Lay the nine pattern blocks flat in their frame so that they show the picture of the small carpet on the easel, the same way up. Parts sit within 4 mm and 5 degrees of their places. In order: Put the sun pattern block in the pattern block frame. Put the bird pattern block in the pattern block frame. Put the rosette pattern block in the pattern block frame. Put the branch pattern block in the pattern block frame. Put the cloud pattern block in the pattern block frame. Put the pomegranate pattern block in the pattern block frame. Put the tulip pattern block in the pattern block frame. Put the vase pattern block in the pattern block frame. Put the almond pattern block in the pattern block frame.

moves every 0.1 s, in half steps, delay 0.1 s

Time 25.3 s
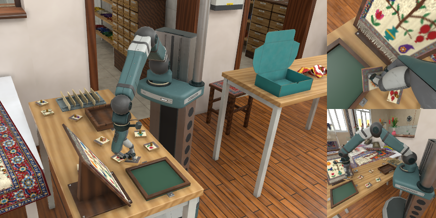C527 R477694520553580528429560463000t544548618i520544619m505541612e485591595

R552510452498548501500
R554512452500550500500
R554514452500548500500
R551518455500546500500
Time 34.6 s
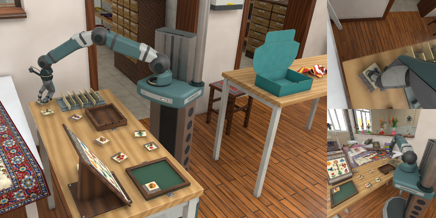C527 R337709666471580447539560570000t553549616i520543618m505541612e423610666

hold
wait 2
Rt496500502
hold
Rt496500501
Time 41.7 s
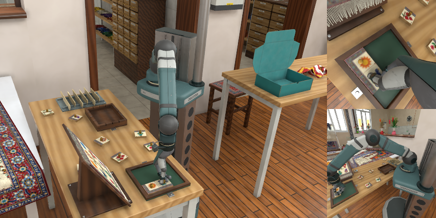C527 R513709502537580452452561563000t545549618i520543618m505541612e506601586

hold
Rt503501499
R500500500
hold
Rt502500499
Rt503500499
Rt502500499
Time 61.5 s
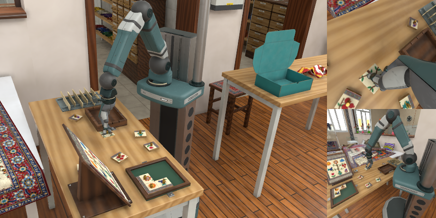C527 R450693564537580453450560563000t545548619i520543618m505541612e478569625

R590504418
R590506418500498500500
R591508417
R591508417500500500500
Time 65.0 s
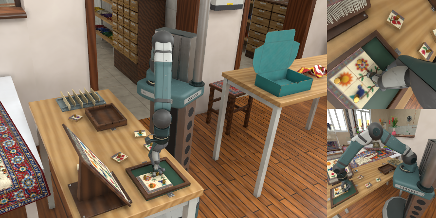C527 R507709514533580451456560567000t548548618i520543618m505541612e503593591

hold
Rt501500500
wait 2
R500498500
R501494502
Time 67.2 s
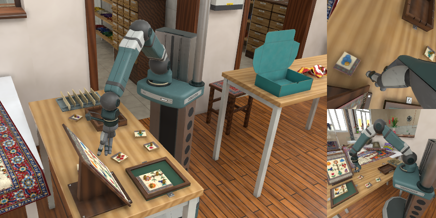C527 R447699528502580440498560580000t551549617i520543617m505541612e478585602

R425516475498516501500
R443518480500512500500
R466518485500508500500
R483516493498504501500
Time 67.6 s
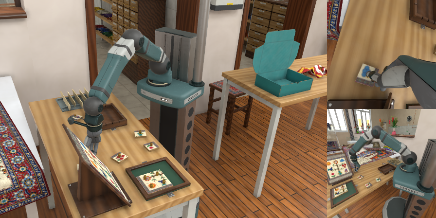C527 R432702523495580441507560580000t551549617i520543617m505541612e470594598

R495508497
R498502501
R500500500
hold
R500502500
R500510500
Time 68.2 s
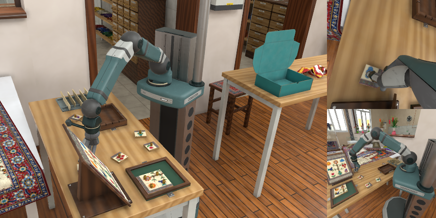C527 R430704522494580440508560579000t551549617i520543617m505541612e469597596

R499520498
R499524498
R500522500
R501516502
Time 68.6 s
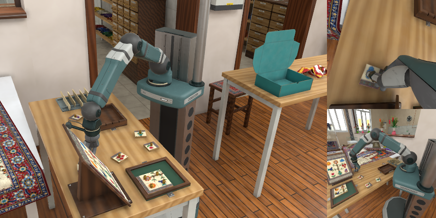C527 R430708522494580440508560579000t551549617i520543617m505541612e468599595

R500512500
R500506500
hold
hold
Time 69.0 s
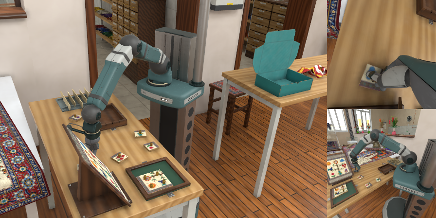C527 R430710522494580440508560579000t551549617i520543617m505541612e468600595

hold
Rt496500501
hold
Rt496500501
Rt496500501
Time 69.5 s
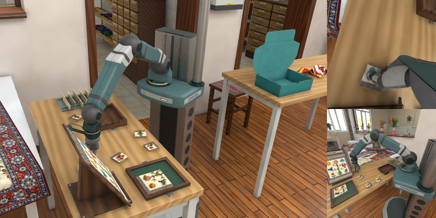C527 R430710522494580440508560579000t548549618i520543617m505541612e468600595

Rt496500501
Rt495500501
hold
Rt495501501
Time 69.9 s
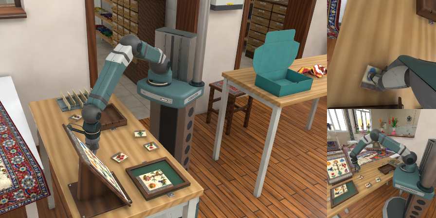C527 R430710522494580440508560579000t545549619i520543617m505541612e468600595

hold
hold
R500490500t498501500
R501478502
R507464515500494500500
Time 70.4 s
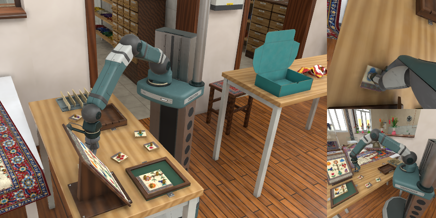C527 R430709522494580440508560579000t545549619i520543618m505541612e468600595

R514456531500484500500
R524456543500468500500
R531462545500452500500
R535468539502442499500
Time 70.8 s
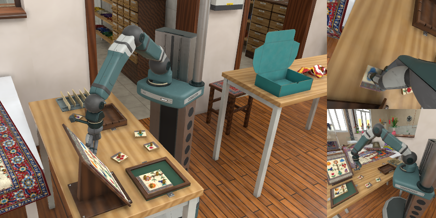C527 R434700529504580440494560579000t545549619i520543618m505541612e470591600

R537474532502436499500
R537480524500432500500
R536484516500432500500
R536486508500430500500
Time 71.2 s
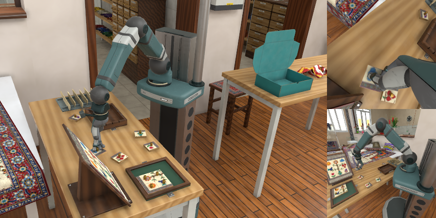C527 R443695535531580448459560568000t545549619i520543618m505541612e474583607

R535490504502430499500
R533492498500428500500
R534494494500428500500
R532494490500428500500
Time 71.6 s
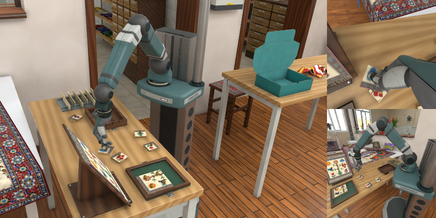C527 R451693537552580470431560540000t545549619i520543618m505541612e476581608

R533496485500426500500
R532498482500424500500
R533500479500426500500
R533500477500426500500
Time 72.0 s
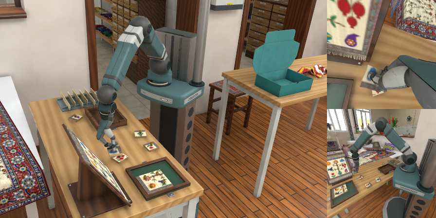C527 R458693535560580501420560499000t545549619i520543618m505541612e478582605

R534502475500424500500
R535504472500422500500
R537506470500422500500
R538508467500422500500
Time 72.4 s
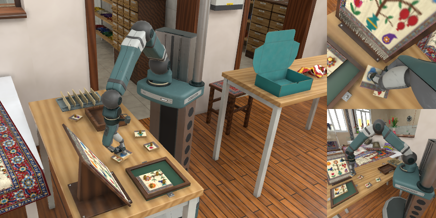C527 R465693531551580533433560457000t545549619i520543618m505541612e480586600

R538510467500422500500
R540512469500422500500
R542516468498424501500
R541520470498428501500
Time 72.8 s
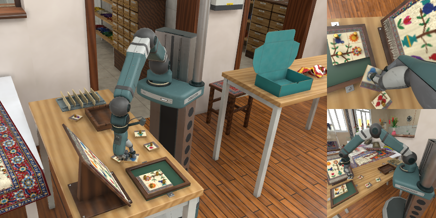C527 R473696525525580555467561428000t545549619i520543618m505541612e484592594

R538524474500434500500
R529526478500446500500
R522526485500460500500
R514524491500476500500
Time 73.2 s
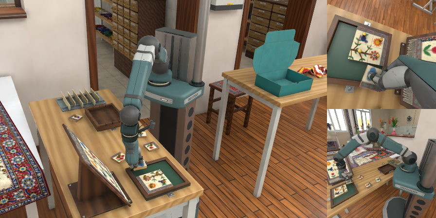C527 R479701520499580560501560420000t545549619i520543618m505541612e489599589

R508520498500490500500
R502510499
R500504500
hold
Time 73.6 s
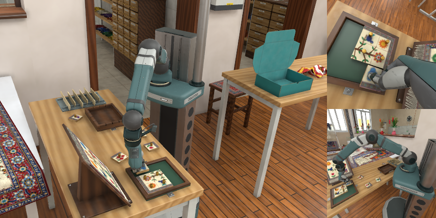C527 R481704519495580560507560421000t545549619i520543618m505541612e490601587

hold
R497502499498496501500
R495506497498492501500
R496510499
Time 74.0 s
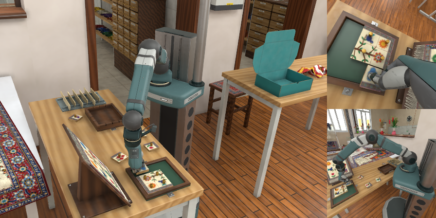C527 R480705519494580559508560420000t545549619i520543618m505541612e490602587

R497510499
R499506496
R498504494
R498508494
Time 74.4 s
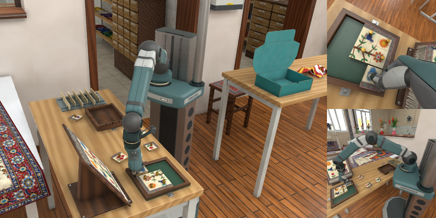C527 R480706518493580559510560420000t545549619i520543618m505541612e489603586

R499510496
R499510498
R499506498
R499504498
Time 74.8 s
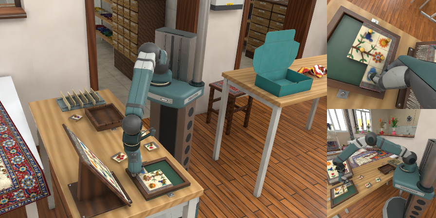C527 R479708517493580559510560420000t545549619i520543618m505541612e489605585

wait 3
Rt502501499
hold
Rt502501499
Rt502501499
Rt503501499
hold
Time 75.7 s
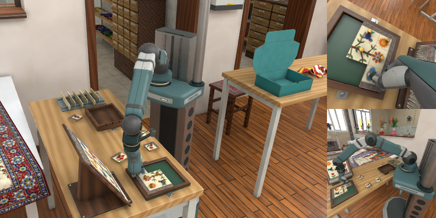C527 R479709517493580559510560420000t549549618i520542617m505541612e489605585

hold
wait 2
R498496501
R498492501
R498486501
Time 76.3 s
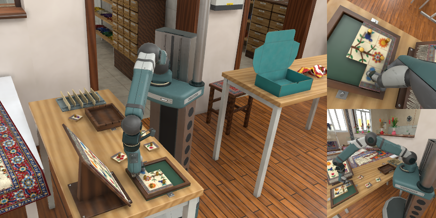C527 R479708517493580559510560420000t551550617i520542617m505541612e489605585

R498478501
R495468504500490500500
R490464509500476500500
R486468515500460500500
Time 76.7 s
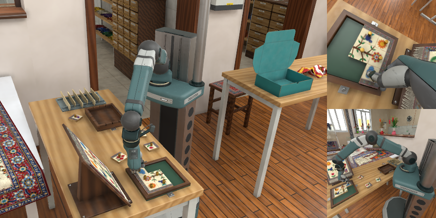C527 R478703518490580559513560421000t551550617i520542617m505541612e489603586

R483476518500446500500
R482484522502438499500
R481488525502436499500
R481492527500436500500
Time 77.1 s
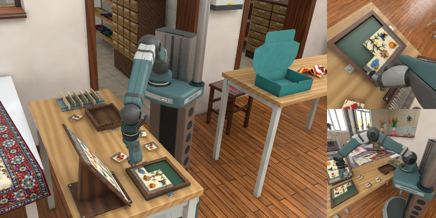C527 R474699522468580551543560432000t551550617i520542617m505541612e489598589

R482494529500436500500
R484496530500436500500
R484500530502436499500
R483502533502436499500
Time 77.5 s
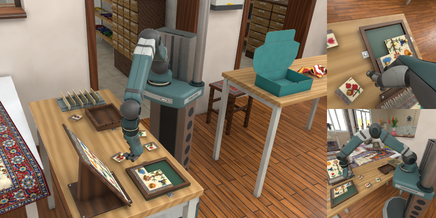C527 R469698527448580530568560458000t551550617i520542617m505541612e489592593

R483502533500436500500
R484504534500438500500
R482508535500440500500
R483512533502442499500
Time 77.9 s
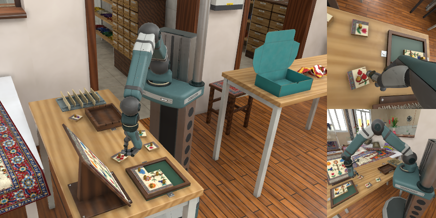C527 R465698532440580505579560493000t551550617i520542617m505541612e488587597

R485514532502448499500
R487514527500458500500
R490518522500468500500
R493518513500480500500
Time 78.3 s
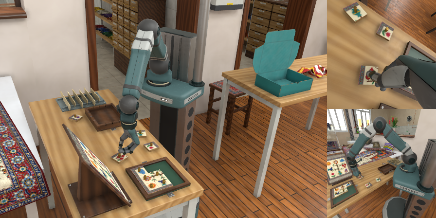C527 R462701538442580484577560521000t551550617i520542617m505541612e487584601

R497514505500490500500
R499508503
hold
hold
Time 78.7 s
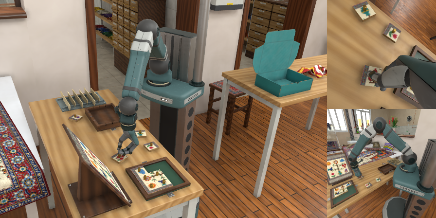C527 R462704539443580480575560526000t551550617i520542617m505541612e487584600

hold
R500512500
R500522500
R500524500
R500520500
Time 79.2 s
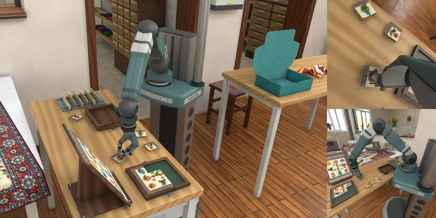C527 R461706539443580480575560526000t551550617i520542617m505541612e486585599

R500516500
R500512500
R500506500
hold
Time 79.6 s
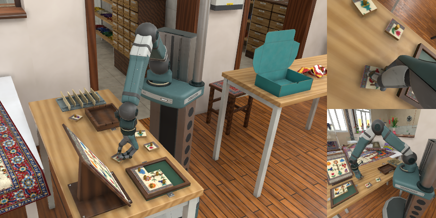C527 R461710539443580480575560526000t551550617i520542617m505541612e486587598

hold
Rt496499501
hold
Rt496500501
Rt496500501
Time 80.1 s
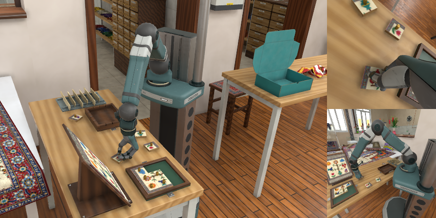C527 R462710539443580480575560526000t548549618i520542617m505541612e486587598

Rt496500501
Rt495500501
Rt495500501
hold
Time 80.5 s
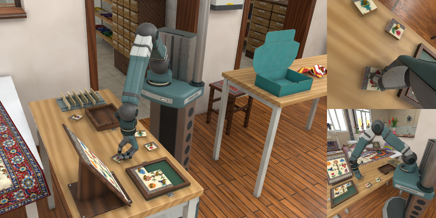C527 R462710539443580480575560526000t545549618i520542617m505541612e486587598

Rt495501501
hold
hold
R500490500t497501501
R500478500
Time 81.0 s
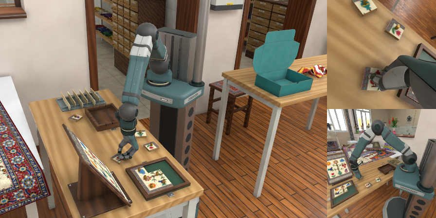C527 R462710539443580480575560526000t544549619i520542617m505541612e486587598

R506458498500502500500
R517444493500506500500t497500500
R536438480500512500500
R556442470500516500500t498500500
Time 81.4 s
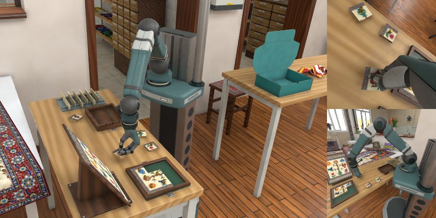C527 R464701538443580482576560524000t544549619i520543618m505541612e487583601

R570458462500520500500
R575474458500524500500
R577492457502526499500
R577504459500526500500
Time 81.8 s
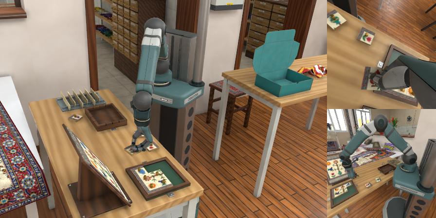C527 R479693530440580491579560512000t545549618i520543618m505541612e494582601

R572520463500524500500
R563530466500522500500
R547540475500516500500
R531542484498510501500
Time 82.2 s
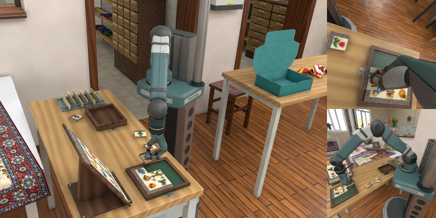C527 R493697523440580502580560499000t545549618i520543618m505541612e501589594

R515534493498506501500
R505524496
hold
R500504500
